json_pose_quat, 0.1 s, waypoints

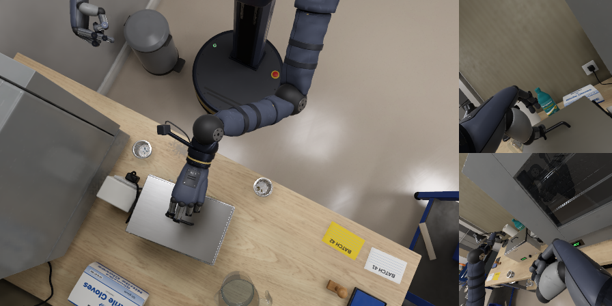R 428 -195 324, 5 96 -27, 97 -12 -23, 0, tips 21 44 81, 18 48 125, 6 44 74, -10 40 66, -22 39 60. L 736 166 285, 58 5 -81, -80 -16 -58, 31, tips 15 -23 124, 24 -70 126, 6 -69 125, -10 -40 66, -21 -39 60. Camera 651 264 1112, -12 -6 -99, -45 89 0
{"right": {"position": [0.428, -0.195, 0.324], "rotation": [0.466, -0.640, -0.474, -0.387], "gripper": 0.000, "thumb": [0.021, 0.044, 0.081], "index": [0.018, 0.048, 0.125], "middle": [0.006, 0.044, 0.074], "ring": [-0.010, 0.040, 0.066], "little": [-0.022, 0.039, 0.060]}, "left": {"position": [0.736, 0.166, 0.285], "rotation": [0.215, -0.730, 0.612, -0.215], "gripper": 0.031, "thumb": [0.015, -0.023, 0.124], "index": [0.024, -0.070, 0.126], "middle": [0.006, -0.069, 0.125], "ring": [-0.010, -0.040, 0.066], "little": [-0.021, -0.039, 0.060]}}

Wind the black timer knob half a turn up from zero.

{"right": {"position": [0.428, -0.194, 0.324], "index": [0.017, 0.048, 0.125], "middle": [0.006, 0.044, 0.075], "ring": [-0.010, 0.040, 0.067]}, "left": {"position": [0.736, 0.165, 0.286], "gripper": 0.055, "thumb": [0.015, 0.004, 0.125], "index": [0.019, -0.098, 0.127], "middle": [0.005, -0.046, 0.095], "little": [-0.022, -0.039, 0.059]}}
